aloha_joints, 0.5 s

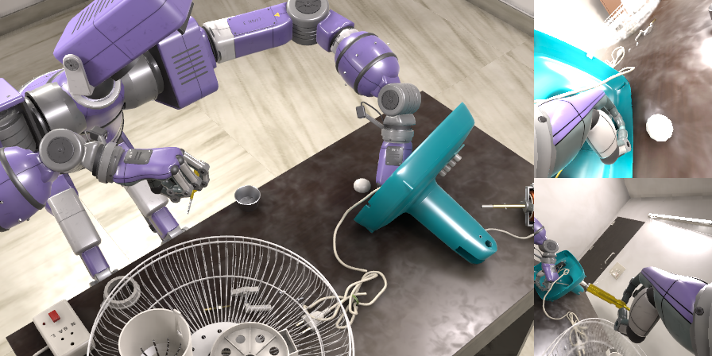R joints 143 53 -73 128 -116 48 -135, 519 -11 292, 48 39 -78, 52 60 61, 2, tips 18 34 106, 20 57 107, 6 45 63, -10 43 55. L joints -28 104 55 82 -54 51 119, 558 421 3, 7 6 -100, -64 77 0, 0, tips 17 -36 106, 19 -54 108, 6 -44 69, -10 -40 61. Torso joints 213. Camera 1203 -369 1143, -55 40 -73, 61 79 -3
[-0.483, 1.817, 0.952, 1.437, -0.936, 0.894, 2.076, 0.00, 0.017, -0.036, 0.106, 0.019, -0.054, 0.108, 0.006, -0.044, 0.069, -0.010, -0.040, 0.061, 2.493, 0.920, -1.265, 2.234, -2.022, 0.832, -2.353, 0.02, 0.018, 0.034, 0.106, 0.020, 0.057, 0.107, 0.006, 0.045, 0.063, -0.010, 0.043, 0.055, 0.213]

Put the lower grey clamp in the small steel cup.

[-0.426, 1.761, 0.942, 1.511, -0.996, 0.918, 2.128, 0.00, 0.018, -0.038, 0.106, 0.019, -0.053, 0.107, 0.006, -0.043, 0.069, -0.010, -0.041, 0.061, 2.493, 0.921, -1.265, 2.234, -2.022, 0.832, -2.354, 0.01, 0.019, 0.042, 0.103, 0.020, 0.049, 0.103, 0.006, 0.045, 0.063, -0.010, 0.042, 0.056, 0.213]
